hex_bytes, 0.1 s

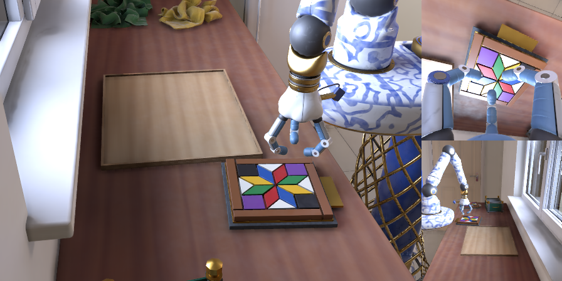R 190 578 866, 0 100 -1, -8 -1 -100, 40, tips 0 -28 132, 24 14 132, -24 14 133. Base. Camera 667, 1 54 84, 100 -3 0

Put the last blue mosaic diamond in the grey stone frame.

done
